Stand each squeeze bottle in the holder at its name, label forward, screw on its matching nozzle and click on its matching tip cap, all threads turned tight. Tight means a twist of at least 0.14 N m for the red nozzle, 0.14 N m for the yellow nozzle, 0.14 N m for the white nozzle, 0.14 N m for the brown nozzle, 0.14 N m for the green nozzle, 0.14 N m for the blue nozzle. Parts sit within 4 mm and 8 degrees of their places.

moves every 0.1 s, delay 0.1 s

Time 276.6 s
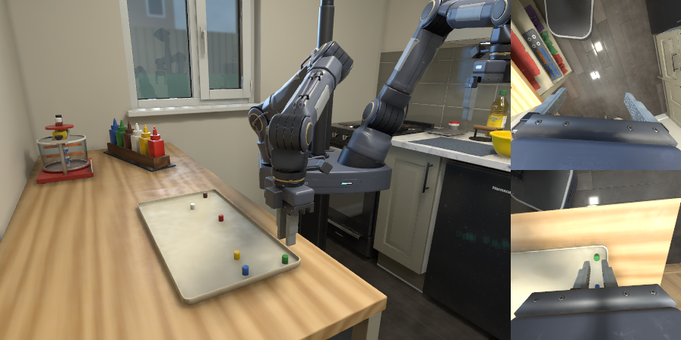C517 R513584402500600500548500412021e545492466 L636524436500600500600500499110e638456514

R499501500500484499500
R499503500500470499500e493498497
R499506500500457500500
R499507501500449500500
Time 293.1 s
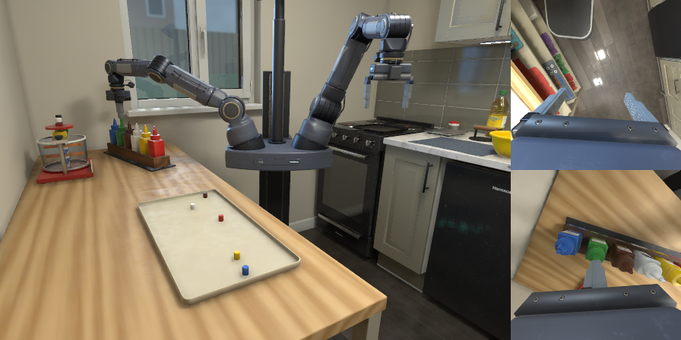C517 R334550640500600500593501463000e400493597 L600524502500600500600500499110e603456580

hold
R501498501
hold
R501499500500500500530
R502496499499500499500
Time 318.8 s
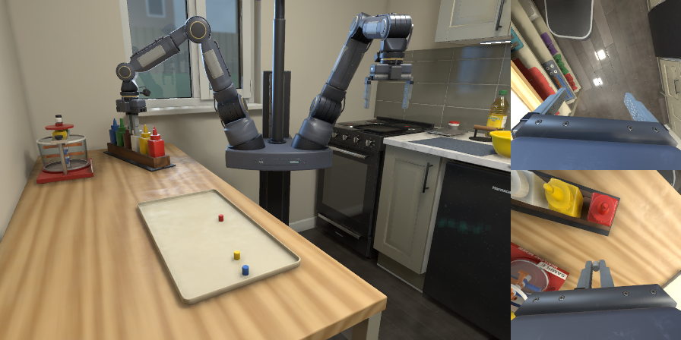C517 R375554570500600499592500460013e443458578 L600524502500600500600500499110e603456580

R478482565
R482484562
R485487559
R488492550
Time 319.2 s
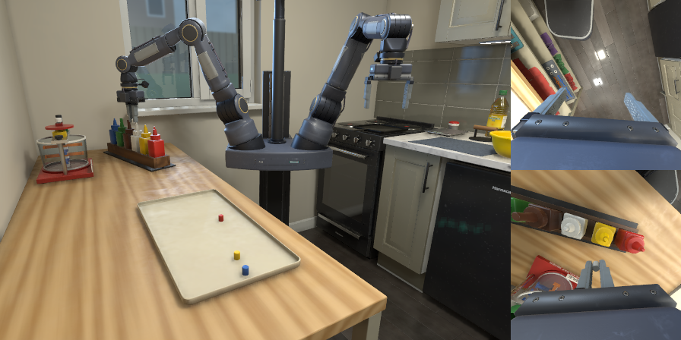C517 R366547596500600499592499460013e437459582 L600524502500600500600500499110e603456580

R491496539
R495502525
R498505514
R500505506
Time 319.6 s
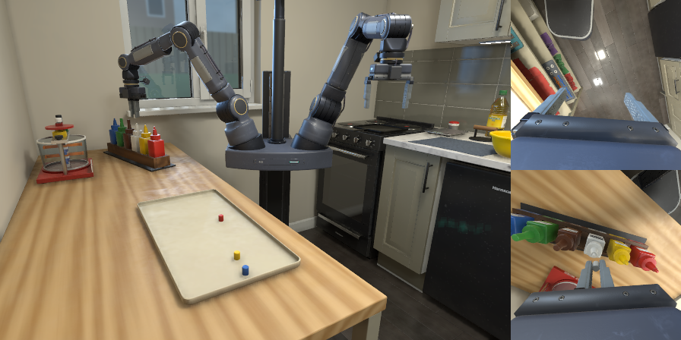C517 R363545612500600499592499460013e430463581 L600524502500600500600500499110e603456580

hold
L501500501
hold
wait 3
R502499500
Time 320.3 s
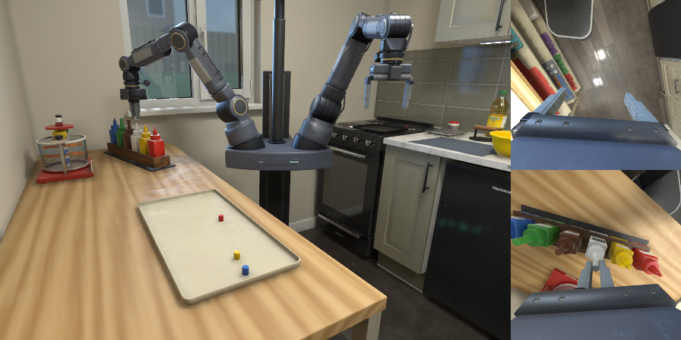C517 R362547613500600500592500460013e429464581 L600524502500600500600500499110e603456580

hold
hold
hold
R500503502e497503496
R500507502e496504495
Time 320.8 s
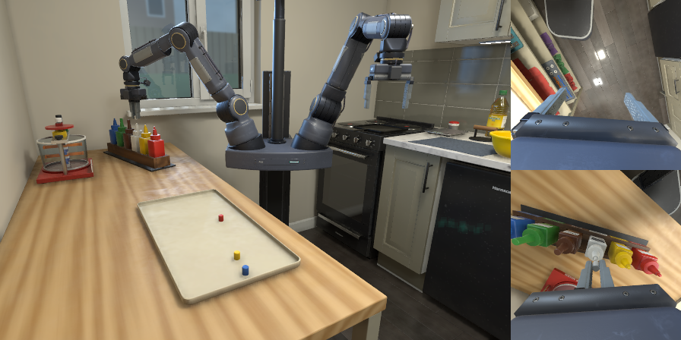C517 R363547613500600500592500460013e430464581 L600524502500600500600500499110e603456580

R501509501e496504496
R501509501
R501508501
R500506501
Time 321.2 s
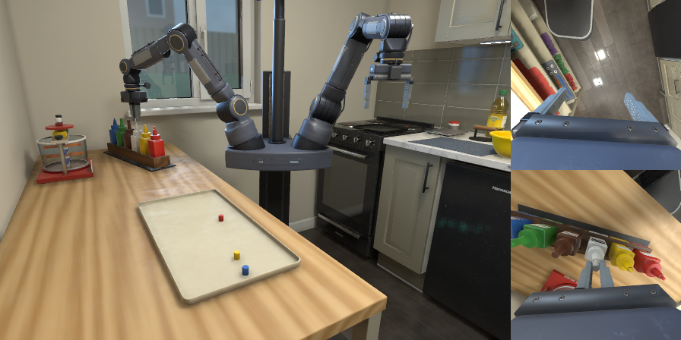C517 R363550613500600500592500460013e428465580 L600524502500600500600500499110e603456580

R501503501
R501501501
hold
hold
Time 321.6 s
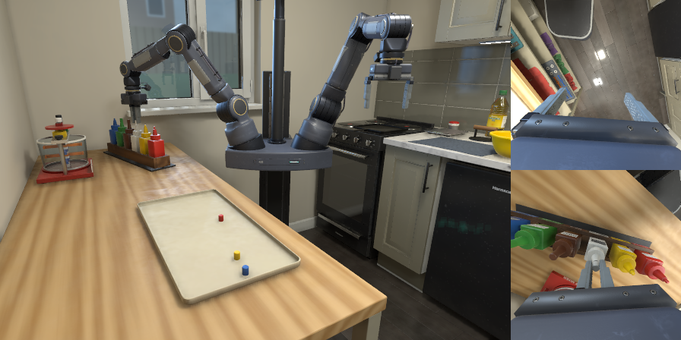C517 R363552614500600500592500460013e427466579 L600524502500600500600500499110e603456580

R501501501
R501503501
R501503500
hold
R500500501
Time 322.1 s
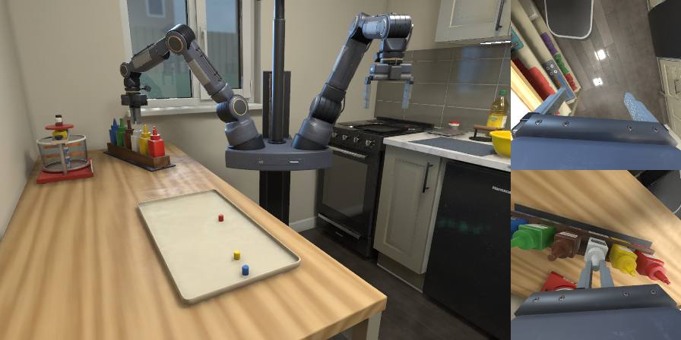C517 R363553613500600500592500460013e427466579 L600524502500600500600500499110e603456580

hold
hold
R501500501500500500510
R501500501500500500508
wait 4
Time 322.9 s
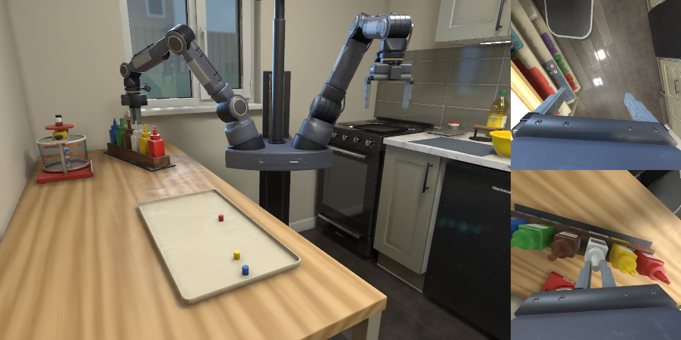C517 R363553613500600500592500460017e427466579 L600524502500600500600500499110e603456580

R500498501
R500493501
R501488501
R501488501
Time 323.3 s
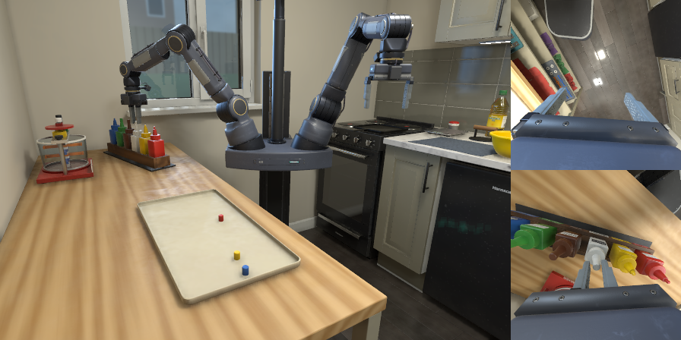C517 R362552614500600500592500460021e427466579 L600524502500600500600500499110e603456580

R501491501
R500495501
hold
hold
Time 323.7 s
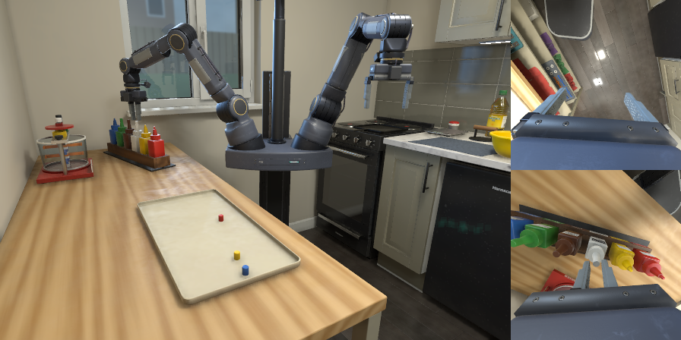C517 R362549614500600500592500460021e428465580 L600524502500600500600500499110e603456580

hold
R501499500500500500479
hold
R501499501
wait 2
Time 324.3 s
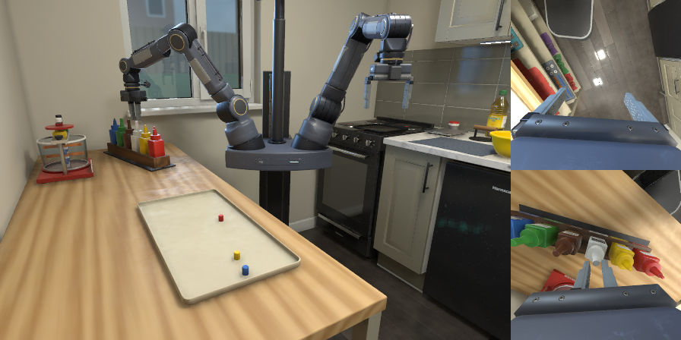C517 R363549613500600500592500460014e428465580 L600524502500600500600500499110e603456580

hold
R501501501
R501503501
R501505501
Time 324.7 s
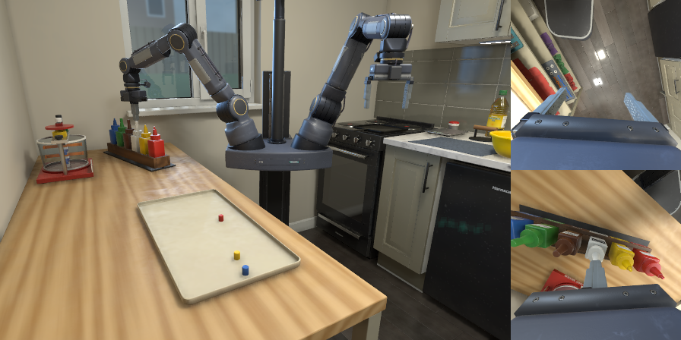C517 R363549614500600500592500460000e428465580 L600524502500600500600500499110e603456580

R500505501
R501506500
R501508500
R500511500
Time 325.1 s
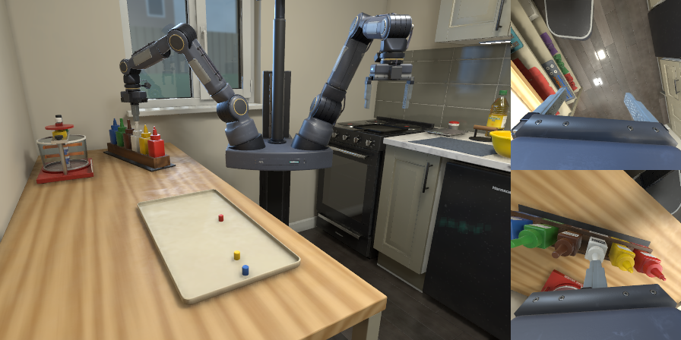C517 R363550614500600500592500460000e428465580 L601524502500600500600500499110e603456580

R500512500
R501514500
R501517500
R499501501500500500500
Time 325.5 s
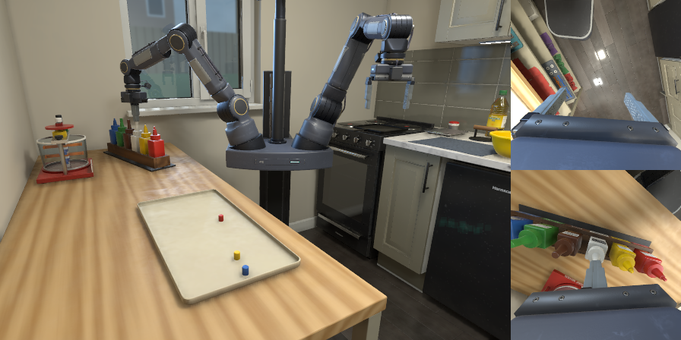C517 R363550614499600500592501460000e428465580 L601524502500600500600500499110e603456580

R500501500500500499500
R499501501
hold
hold
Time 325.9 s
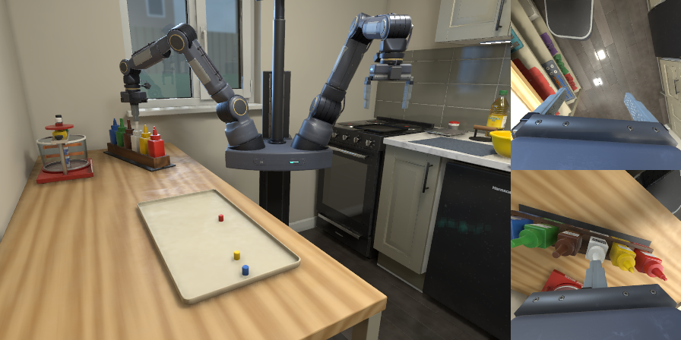C517 R362550614500600500592500460000e428465580 L600524502500600500600500499110e603456580

hold
R502497500
R502493500
R501493501
L501500501
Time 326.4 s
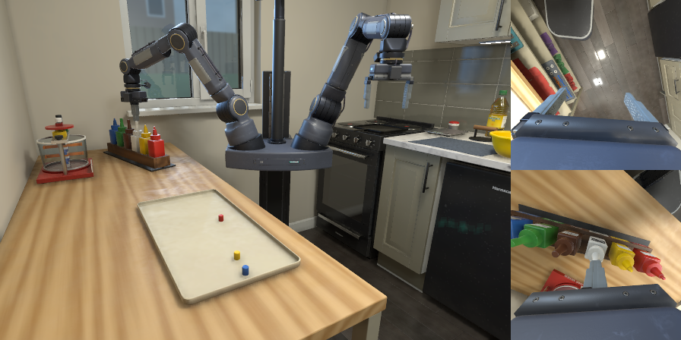C517 R363549613500600500592500460000e429464581 L600524502500600500600500499110e603456580

hold
hold
R502494497501499500530
R504490491
R509491476500500500500
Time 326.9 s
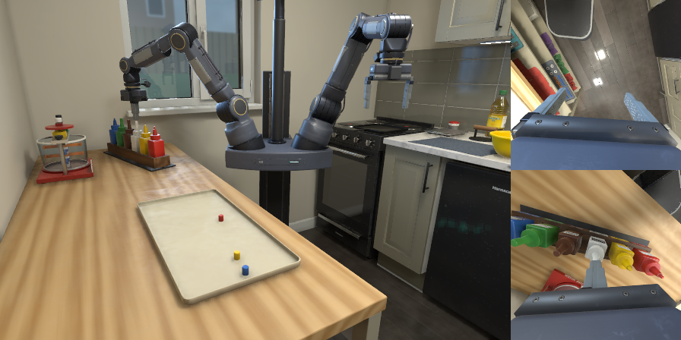C517 R363548613500600500592500461000e430464581 L600524502500600500600500499110e603456580

R514497461
R518504447
R521509439e522488509
R523512436
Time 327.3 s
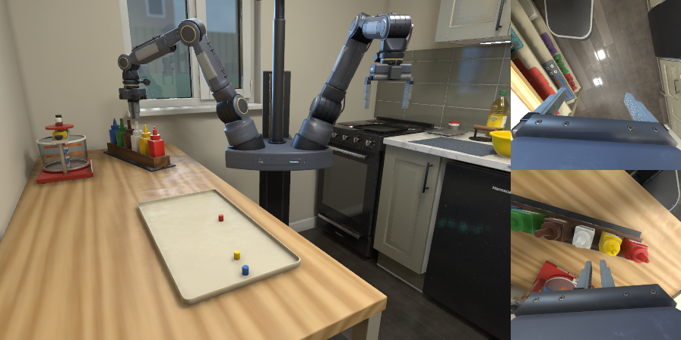C517 R366546602500600500592500461015e438458584 L600524502500600500600500499110e603456580

R524512436
R526512437
R527512437
R529512439
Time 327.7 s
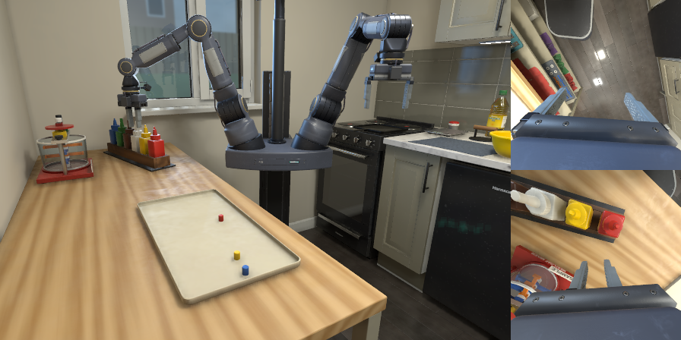C517 R376551572500600501592500461030e444456586 L600524502500600500600500499110e603456580

R530512440
R532512441e511503469
R534512441
R535512443
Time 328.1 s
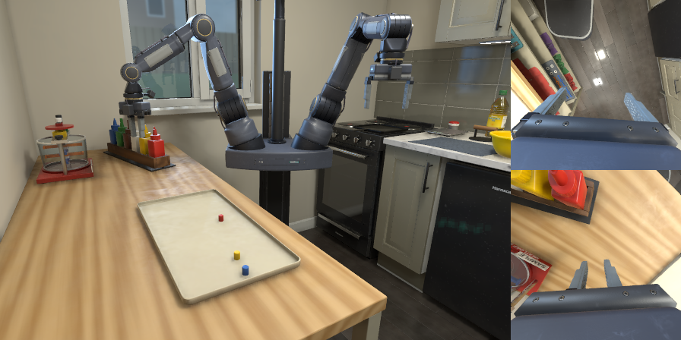C517 R388557546500600501592500461030e447457576 L600524502500600500600500499110e603456580

R537513443
R538512446
R541512446
R542512449
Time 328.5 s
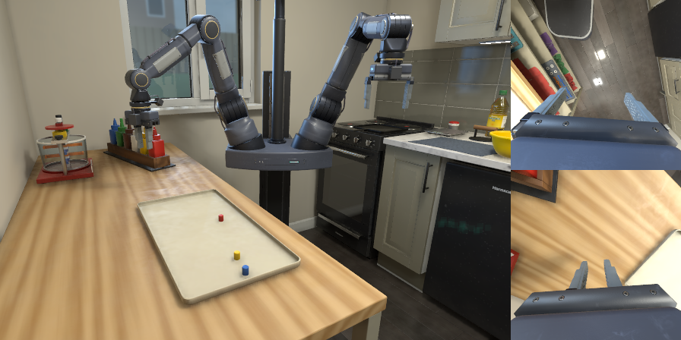C517 R402562522500600501592501461030e453459562 L600524502500600500600500499110e603456580

R544513448e524515467
R544512450e525516468
R545512451e525517470
R546512453e525518472
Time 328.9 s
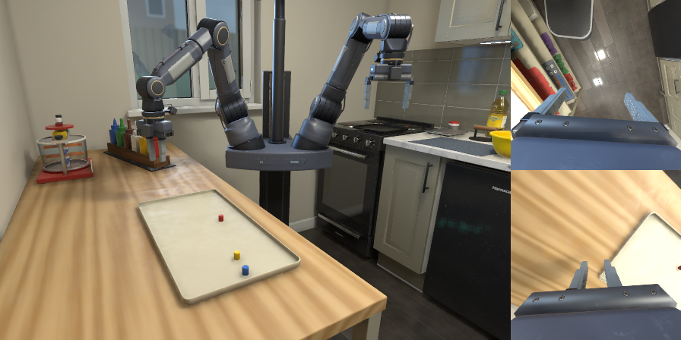C517 R419567500500600501592501461030e462465549 L600524502500600500600500499110e603456580

R549513454e526521473
R551512455e526522475
R551512457e526523476
R552512458e526525477
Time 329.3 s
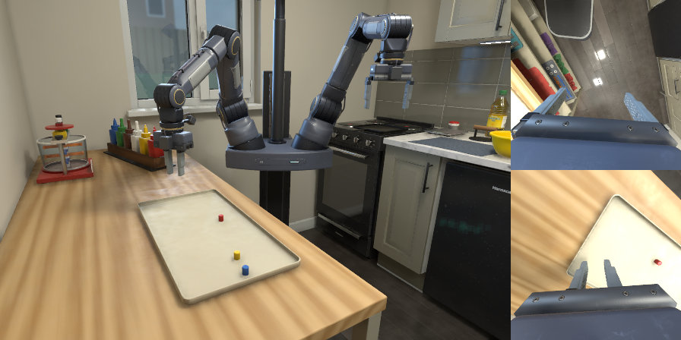C517 R439573480500600501592501461030e473473538 L600524502500600500600500499110e603456580

R552512460e525528479
R551511463e523529481
R545510467e519529482
R538510472e515527484
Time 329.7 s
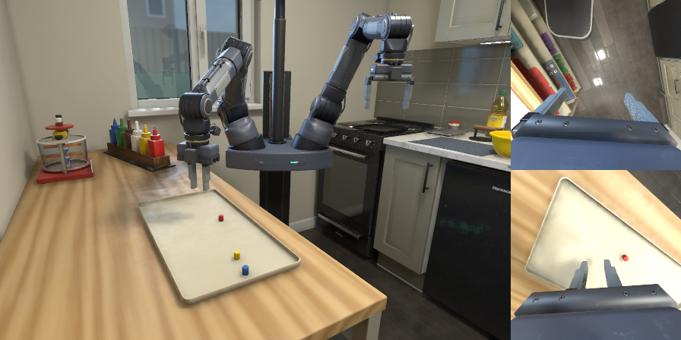C517 R460578463500600501592501460030e483484529 L601524502500600500600500499110e603456580

R529512478e511524487
R517511487
R508508494
R503504498
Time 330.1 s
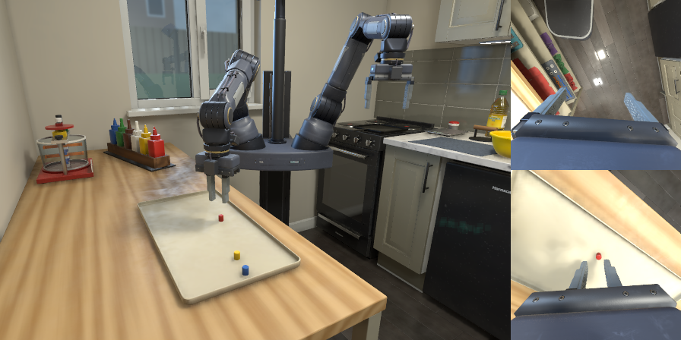C517 R472583453500600501592501461030e488493524 L601524502500600500600500499110e603456580

hold
hold
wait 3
R498499502
hold
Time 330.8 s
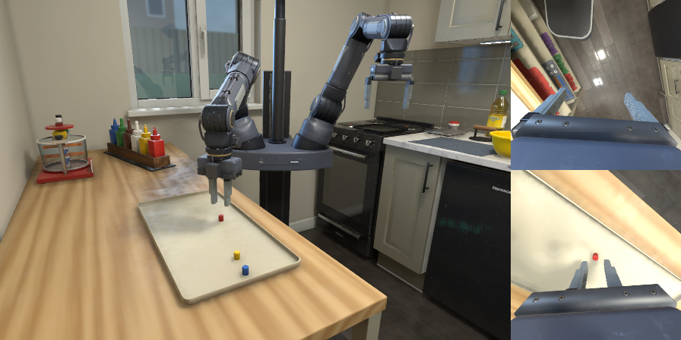C517 R473584452500600500592500461030e488494523 L601524502500600500600500499110e603456580

hold
hold
R499506501
R499513501
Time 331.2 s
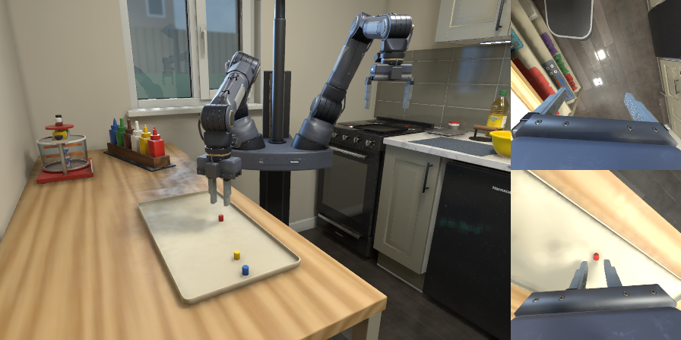C517 R473584453500600500592500461030e488494523 L601524502500600500600500499110e603456580

R499522501
R499525501
R500522501
R500514501
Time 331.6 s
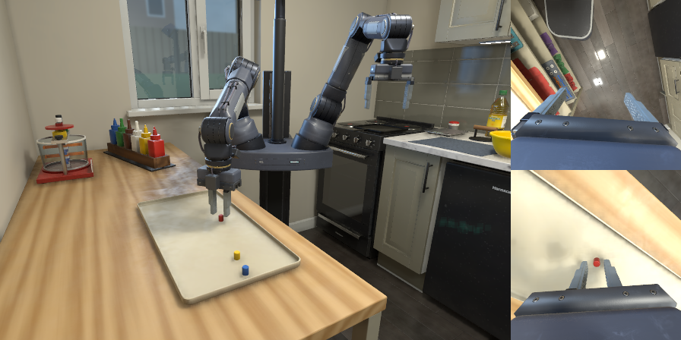C517 R473593453500600501592500461030e488498521 L601524502500600500600500499110e603456580

R500506501
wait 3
R499499501500500500470
hold
hold
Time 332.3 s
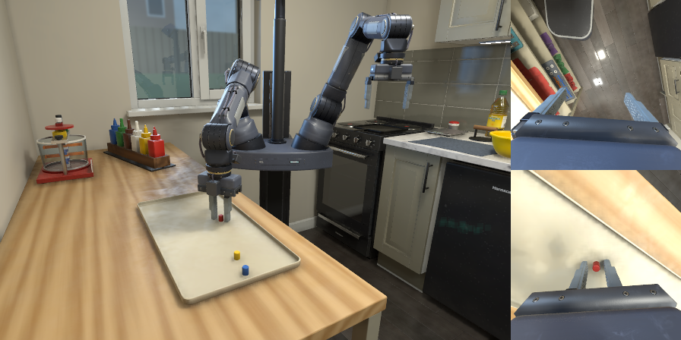C517 R473596453500600500592500461030e488500520 L601524502500600500600500499110e603456580

hold
hold
hold
hold
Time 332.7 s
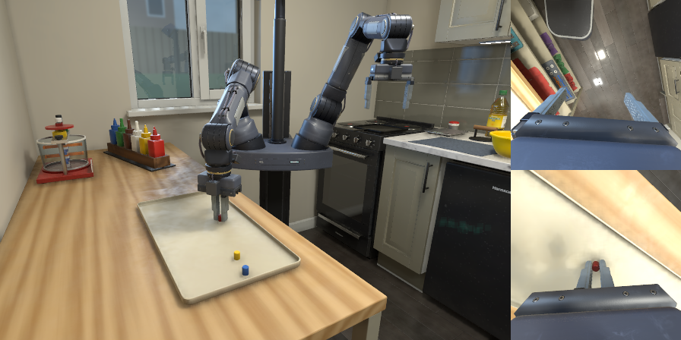C517 R473596453500600500592500461013e488500520 L601524502500600500600500499110e603456580

hold
R498492501
R494485503
R481477510
R466475517
R450476524500501499500e479474511
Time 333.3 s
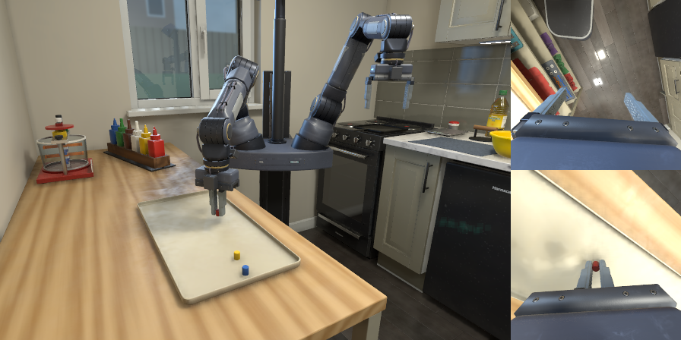C517 R470591454500600500592500461013e487496522 L601524502500600500600500499110e603456580

R440482529
R436486530500501500500
R435486531500501501500
R437486531500502501500
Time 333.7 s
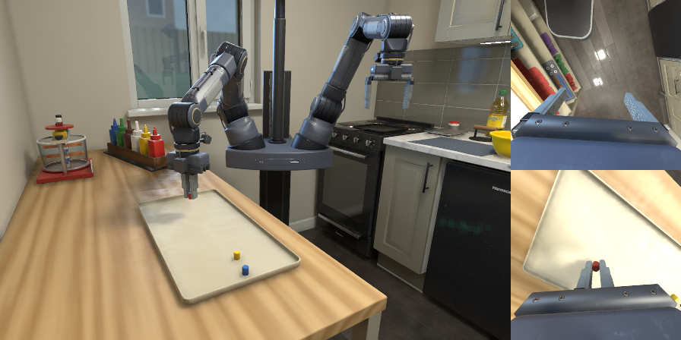C517 R447583465501600500591499460013e476486527 L601524502500600500600500499110e603456580

R437486533
R439486535500501500500e469489513
R440485538500501500500e471489515
R443485542e472489517
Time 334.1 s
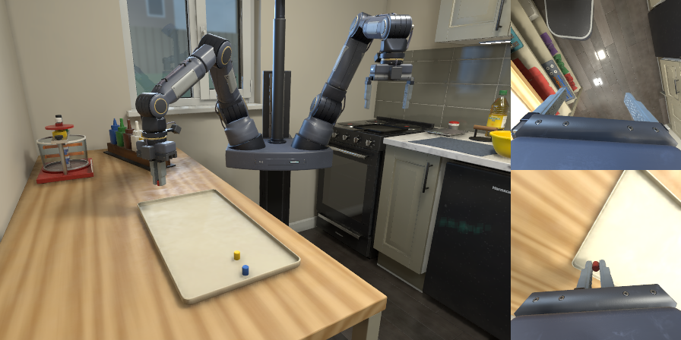C517 R422577478500600500591500458013e463479533 L600524502500600500600500499110e603456580

R446484545500501500500e473488519
R449484548500501500500
R451484550501502500500
R452484552
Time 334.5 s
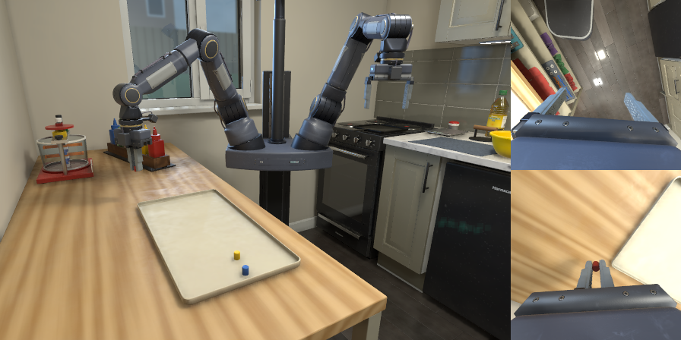C517 R400571497500600500590499457013e452474541 L600524502500600500600500499110e603456580

R454484554500502500500
R457483557
R463484558
R467484561501501501500e487491524
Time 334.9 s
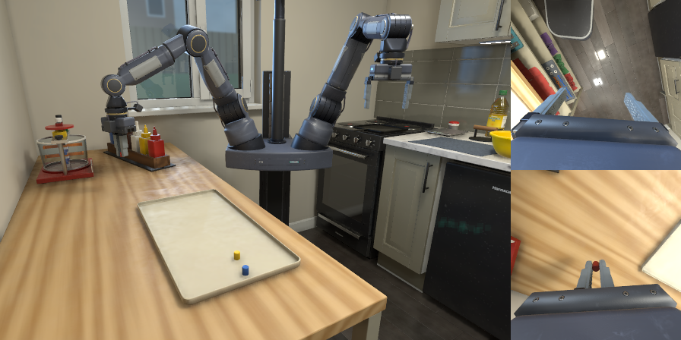C517 R381565519501600500589499454013e442470552 L600524502500600500600500499110e603456580

R471484563e489491524
R474483565500502500500e490491526
R477484565e490493526
R478484567500502500500e491494524
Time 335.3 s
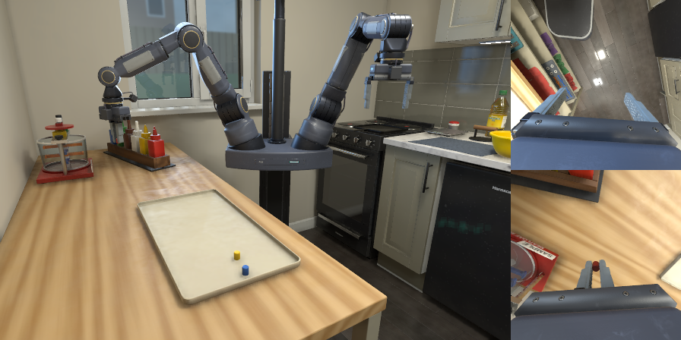C517 R369558544500600500588500453013e437466563 L600524502500600500600500499110e603456580

R480485566
R483484569
R487485568500501500500
R490485568
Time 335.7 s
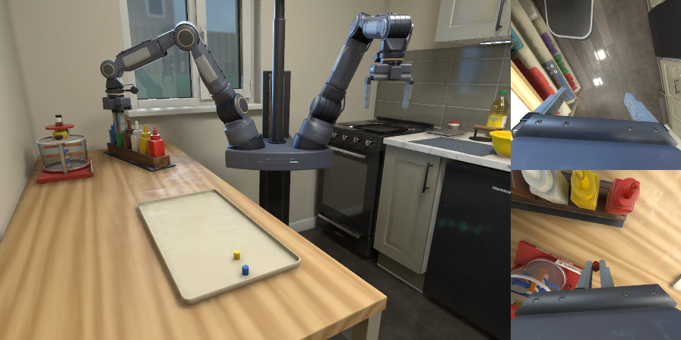C517 R361552572501600500588499452013e433464573 L600524502500600500600500499110e603456580

R493485569501502500500
R497487562
R499490553
R501493551500501501500
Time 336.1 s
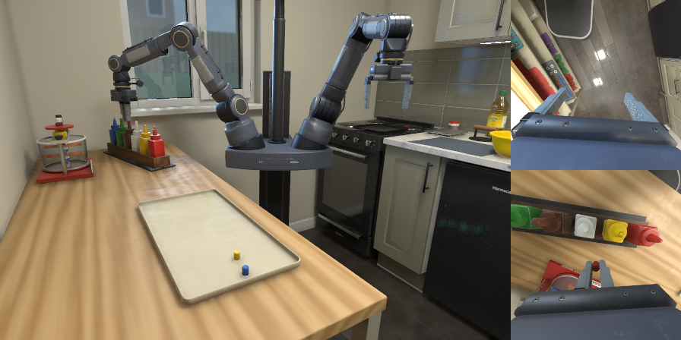C517 R359547599501600500586499450013e430464580 L600524502500600500600500499110e603456580

R504495553e490506507
R506496557500501500500
R507498558
R507500554501501500500
